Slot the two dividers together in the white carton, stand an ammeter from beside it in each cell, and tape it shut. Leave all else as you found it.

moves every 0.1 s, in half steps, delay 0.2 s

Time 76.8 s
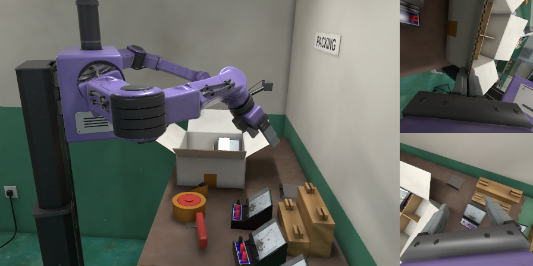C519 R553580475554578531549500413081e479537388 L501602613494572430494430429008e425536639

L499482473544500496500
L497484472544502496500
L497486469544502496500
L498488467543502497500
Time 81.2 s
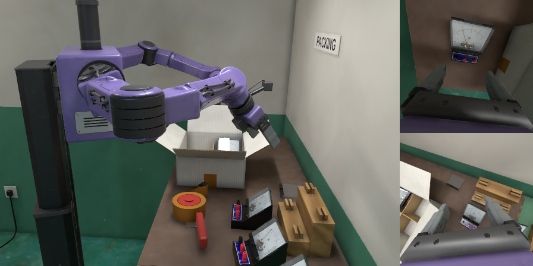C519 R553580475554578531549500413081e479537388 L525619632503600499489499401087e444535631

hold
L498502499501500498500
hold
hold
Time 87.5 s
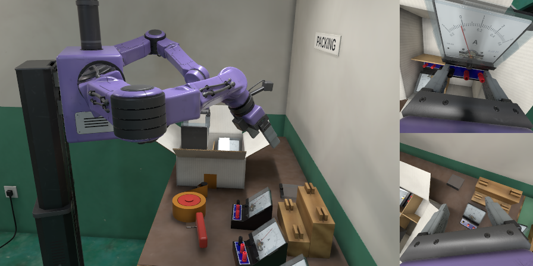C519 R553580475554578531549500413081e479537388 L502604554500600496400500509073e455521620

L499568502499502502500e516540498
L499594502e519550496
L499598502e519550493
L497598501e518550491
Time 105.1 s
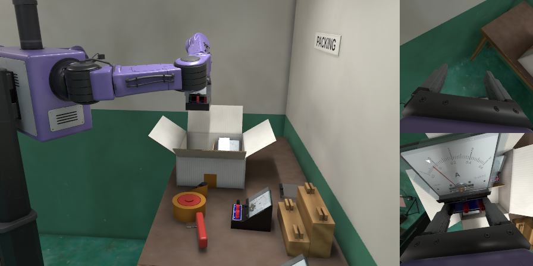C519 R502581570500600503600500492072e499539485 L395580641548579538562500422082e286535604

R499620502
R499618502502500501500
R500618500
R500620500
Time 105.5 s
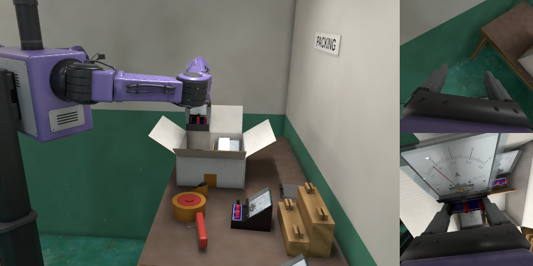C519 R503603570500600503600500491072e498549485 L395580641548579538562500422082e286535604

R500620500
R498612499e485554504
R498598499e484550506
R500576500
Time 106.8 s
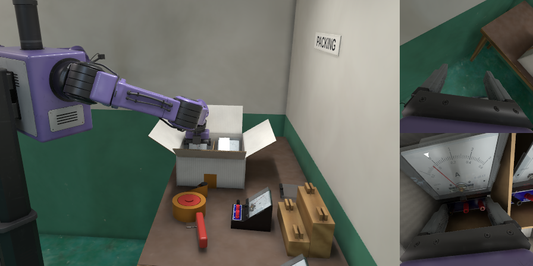C519 R502639570500600504600500491081e494564487 L395580641548579538562500422082e286535604

R501388498
R499376497500500500505
R501372496499502502500
R503374488499506502500e513450484
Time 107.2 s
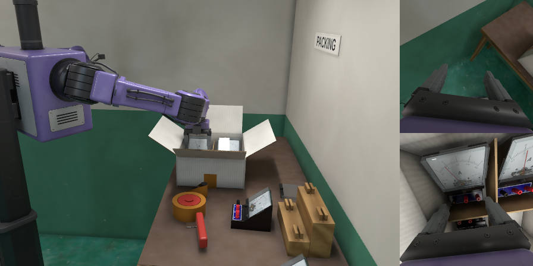C519 R503622570501600504600500491087e497556484 L395580641548579538562500422082e286535604

R512392465499518502500
R522416438499530502500
R529442416497538501500
R531462407497542501500
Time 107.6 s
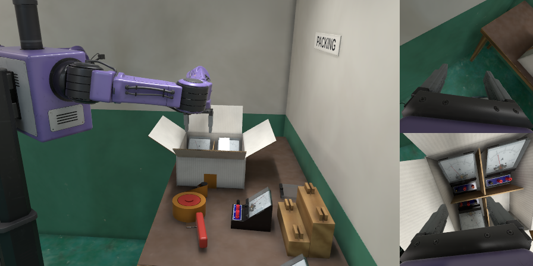C519 R504602565501600504598500482086e499548478 L395580641548579538562500422082e286535604

R532472406497544501500
R532476406499546502500
R532474406499546502500
R531474403499546502500
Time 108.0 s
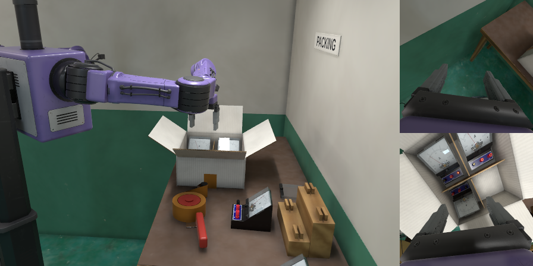C519 R510596548501600503590500457086e500545463 L395580641548579538562500422082e286535604

R530474405497544501500
R532474406497544501500
R532474406497544501500
R532474406499546502500
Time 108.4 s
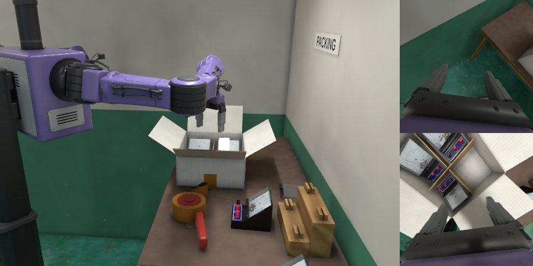C519 R516591531502600502575500433086e497542448 L395580641548579538562500422082e286535604

R532478406500546500500
R531482407500544500500
R531488407498544499500
R531494407497544501500
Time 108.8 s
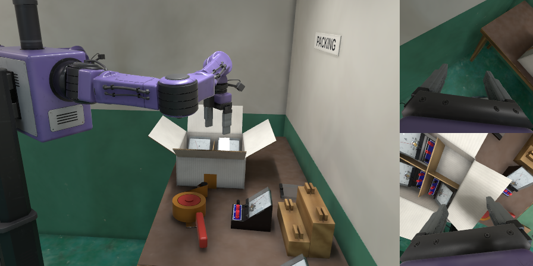C519 R521587514502600502553500415086e491539435 L395580641548579538562500422082e286535604

R532498406497544501500
R532500406500544500500
R532508406500544500500
R531522407500544500500e458486458
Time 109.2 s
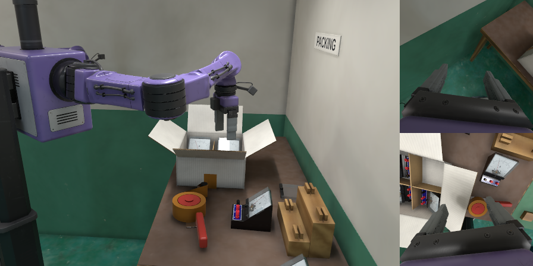C519 R527586497502600501528500404086e484538424 L395580641548579538562500422082e286535604

R528554418498540499500
R525584430498534499500
R518610445498526499500
R514620454500522500500
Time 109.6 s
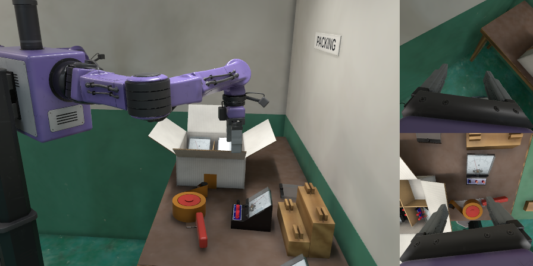C519 R532594482503600500502500400086e478536418 L395580641548579538562500422082e286535604

R512624460501518498500
R512616465501516498500
R507580476499510497500
R503538488
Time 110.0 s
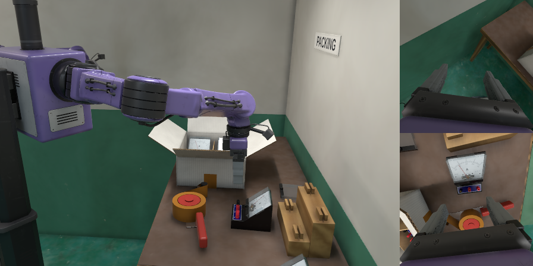C519 R535616474503600500490500401086e477538417 L395580641548579538562500422082e286535604

hold
R500500500500500500500
hold
hold
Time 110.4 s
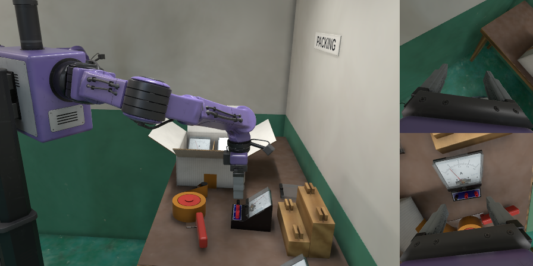C519 R535621473503600499488500401086e477538417 L395580641548579538562500422082e286535604

R499532502
R499564502
R497584501
R499582502501502498500
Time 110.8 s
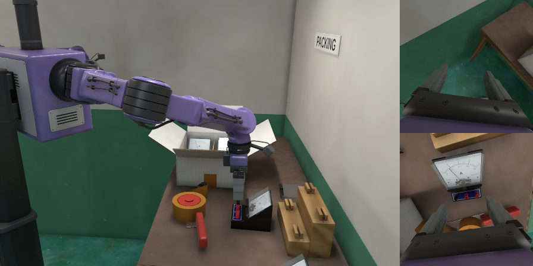C519 R535626473503600499488500401086e479539419 L395580641548579538562500422082e286535604

R499568502
R498552499
R499530497
hold
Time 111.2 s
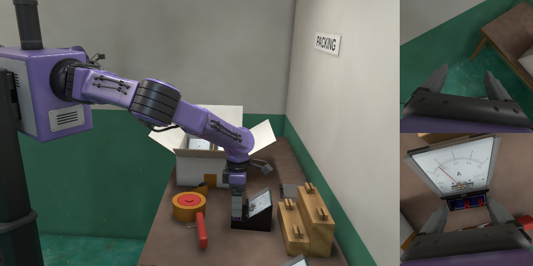C519 R535639473503600500487500401086e482541422 L395580641548579538562500422082e286535604

hold
R500502500500500500460
R500502500500500500460
R500502500500500500460
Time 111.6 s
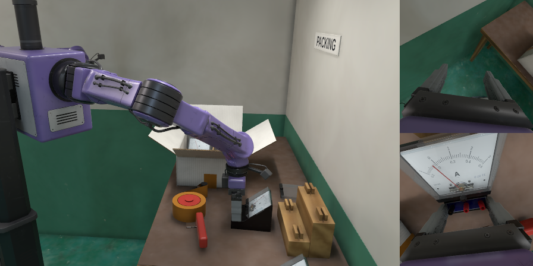C519 R535640473504600500487500401085e483541423 L395580641548579538562500422082e286535604

R502502501500498500490
R502502501500500500490
R502502501500500500490
hold
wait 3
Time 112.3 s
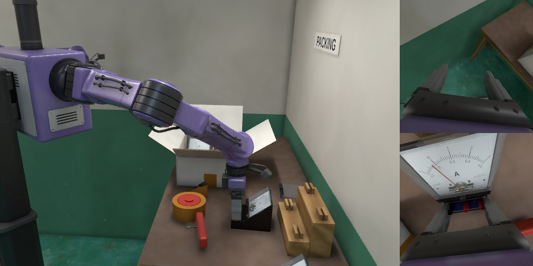C519 R535640473503600500487500401072e483541423 L395580641548579538562500422082e286535604

R501472498
R501438498
R502400501e474478471 Le501500498
R498380503500502500500
R498370513500506500500
R499366523500512500500
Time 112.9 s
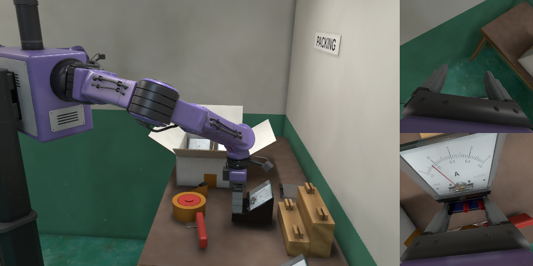C519 R535629473503600500487500401072e479538419 L395580641548579539562500422082e286535604

R500366529500514500500
R502364530500516500500
R501364532500518500500
R498368535500520500500
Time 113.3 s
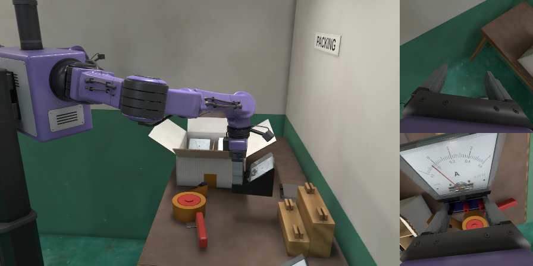C519 R535605477503600500480500402072e476537417 L395580641548579539562500422082e286535604

R498386549500526500500
R498410564500534500500
R498446578500540500500
R498474583500544500500
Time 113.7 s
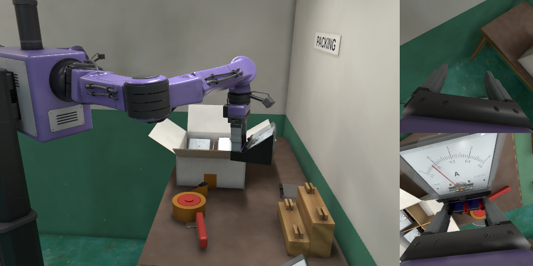C519 R535583484503600499466500406072e481537421 L395580641548579539562500422082e286535604

R497492584500546500500
R497496584500546500500
R497498584500546500500
R497498584501546498500
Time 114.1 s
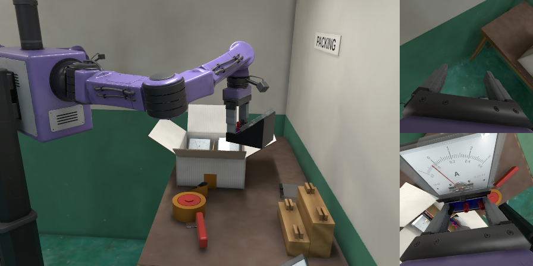C519 R534578498502600498442500419072e489538431 L395580641548579539562500422082e286535604

R498498583501546498500
R498498583501546498500e531514569 Le499500502
R498500583500546500500
R495504583500546500500
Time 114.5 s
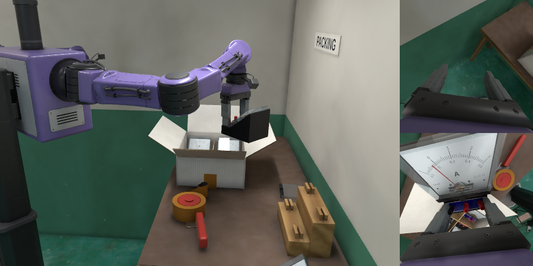C519 R534578513501600498421500439072e495539443 L395580641548579539562500422082e286535604

R497510584498546499500
R498518583499546497500
R498532583499544497500
R496544582501544498500
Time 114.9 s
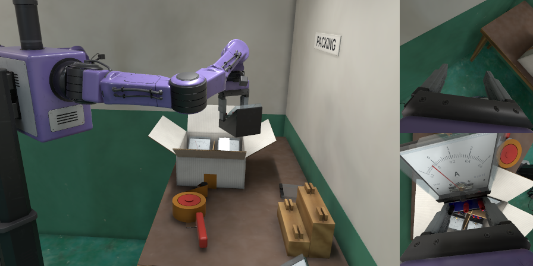C519 R534580528500600497407499464072e499542457 L395580641548579539562500422082e286535604

R496556582500546500500
R497568580498544499500
R498588568498538499500
R497602551499528497500
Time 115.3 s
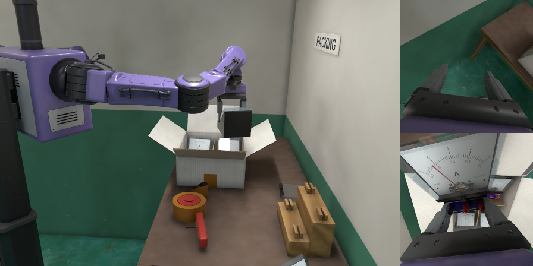C519 R533588543500600497400499492072e500547471 L395580641548579539562500422082e286535604

R498578528501516498500
hold
hold
hold
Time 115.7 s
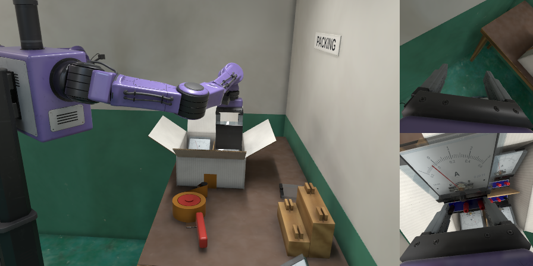C519 R533604552500600496400500509072e498554477 L395580641548579538562500422082e286535604

R498498499
R500504500
R500534500497500501500
R499566497
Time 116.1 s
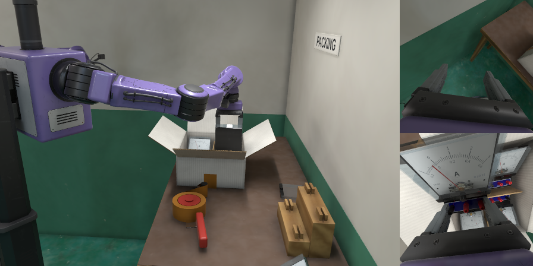C519 R533604552500600497400500509072e498554477 L395580641548579538562500422082e286535604

R498590499
R498596499e485548504
R498598499
R499596497
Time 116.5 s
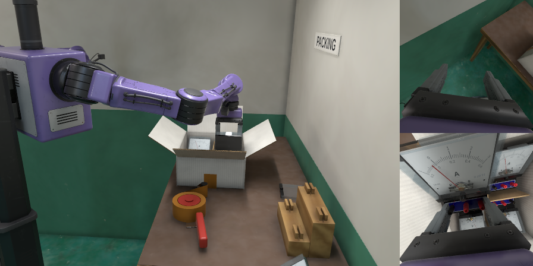C519 R533616552499600496400500509072e497560479 L395580641548579538562500422082e286535604

R498582499
R500566500
R500550500
R498538499500500500510
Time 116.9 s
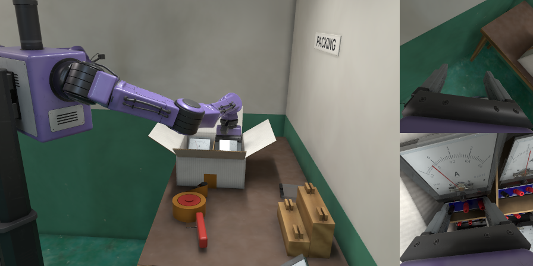C519 R533632552499600496400500509072e494567481 L395580641548579538562500422082e286535604

R498520499500500500509
hold
hold
hold
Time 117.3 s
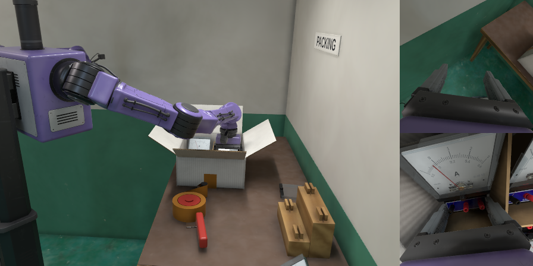C519 R533638552499600496400500509081e493569482 L395580641548579538562500422082e286535604

hold
R502460501
R502420501
R502388501
R497386501500498500460
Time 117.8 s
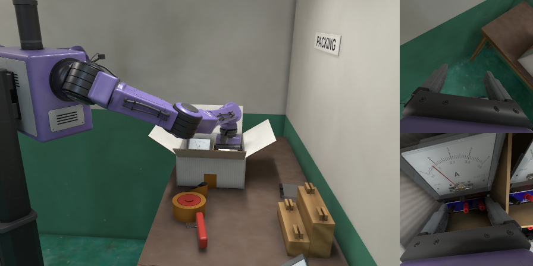C519 R533635552500600496400500509081e494566480 L395580641548579538562500422082e286535604

R493408500503486499460
R489440498507472497460
R487466498508460496460
R486478500508456496500
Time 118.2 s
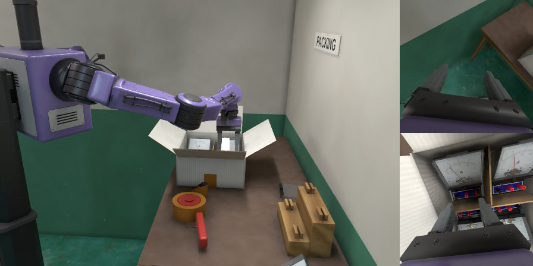C519 R532616552501600497400501504030e497559476 L395580641548579538562500422082e286535604

R486480500508456496500
R486482500508456496500
R484482499509456494500
R484482499507456493500e498502470
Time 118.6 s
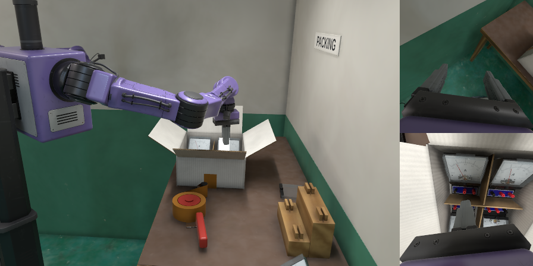C519 R530612552504600503403504478000e498557471 L395580641548579538562500422082e286535604

R484480499507456493500e499500473
R486480500506456492500
R486480500507458490500
R486480500507458490500
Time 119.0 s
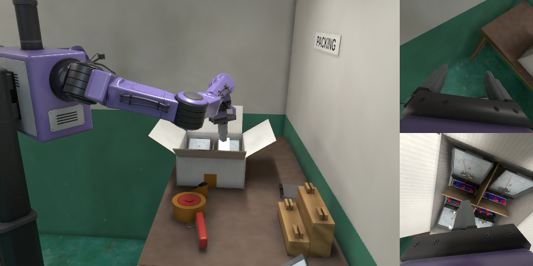C519 R527609552507599509413510452000e498557466 L395580641548579538562500422082e286535604

R486480500507458490500
R486482500505456489500
R486482500505456489500
R486480500506456487500
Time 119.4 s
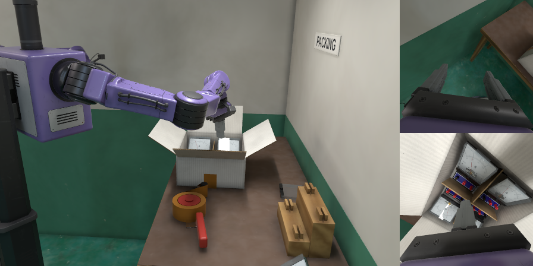C519 R524605552510598516430518431000e498555462 L395580641548579538562500422082e286535604

R486480500504458486500
R484480499504458486500
R484480499504458486500
R484482499504458486500
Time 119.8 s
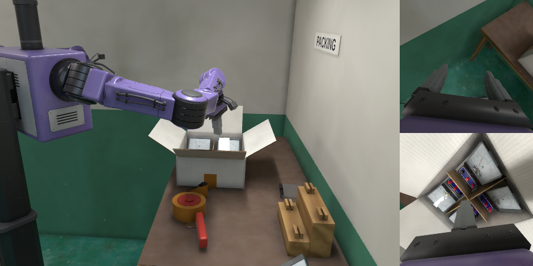C519 R522601552513597522452525416000e498553457 L395580641548579538562500422082e286535604

R487482498504458483500
R486480500502458482500
R486480500502458482500
R484480499502460482500
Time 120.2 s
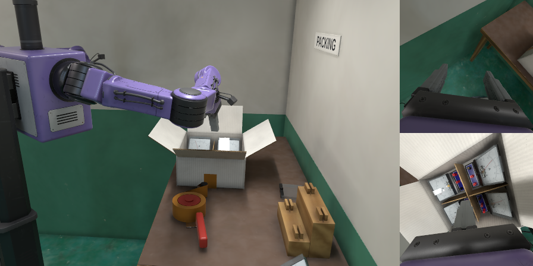C519 R519598552516595528479531407000e497551453 L395580641548579538562500422082e286535604

R484480499502460482500
R486478500502460482500
R486480500502460479500
R486480500502460479500
